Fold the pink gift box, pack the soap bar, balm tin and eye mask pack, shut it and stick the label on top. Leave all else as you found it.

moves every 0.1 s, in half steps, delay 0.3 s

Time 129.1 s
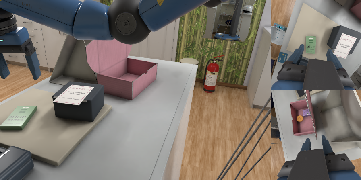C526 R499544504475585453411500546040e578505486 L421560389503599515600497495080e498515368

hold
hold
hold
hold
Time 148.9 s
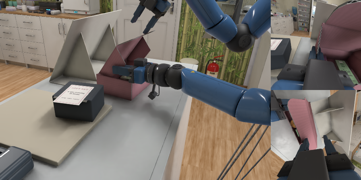C526 R505537459452584526426445539052e594539441 L483567434412509547547501588006e582552343

R495540503
R498542501
R493540502
R486534507
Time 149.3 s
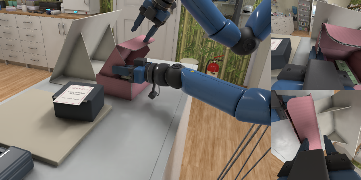C526 R505544459452584526426446539052e597541441 L483567434412509547547501588006e582552343

R481526512
R478520513500500500491
R480518514
R481518512
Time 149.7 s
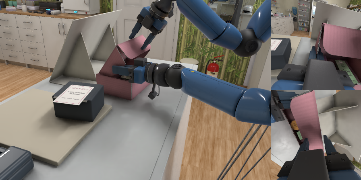C526 R502551461452584526426445540052e599543441 L483567434412509547547501588006e582552343

R486514509
hold
hold
hold
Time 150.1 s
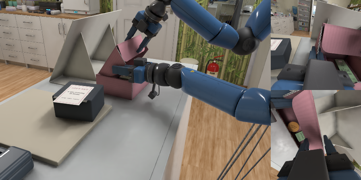C526 R499555463453584526426446539048e598542442 L483567434412509546547501588006e582552343

hold
L502498500500502500518
hold
hold
hold
